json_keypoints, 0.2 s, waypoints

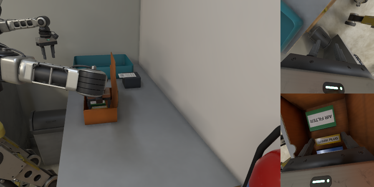R 431 -213 31, 24 31 -92, 80 -60 0, 89. L 430 252 210, 0 0 -100, -100 1 0, 45. Base. Camera -160 -968 562, 70 57 -43, 64 -77 3
{"right": {"points": [402.1, -251.0, 140.8, 387.2, -180.6, 30.4, 474.5, -246.0, 30.8]}, "left": {"points": [430.8, 252.5, 329.8, 397.8, 252.4, 210.0, 462.5, 251.7, 209.7]}, "base": [0.0, 0.0, 0.000]}

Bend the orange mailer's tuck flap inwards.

{"right": {"points": [401.9, -250.9, 177.8, 387.2, -180.5, 67.4, 474.4, -246.0, 67.9]}, "left": {"points": [430.1, 252.8, 329.1, 397.8, 252.4, 209.1, 462.5, 251.9, 209.1]}, "base": [0.0, 0.0, 0.001]}
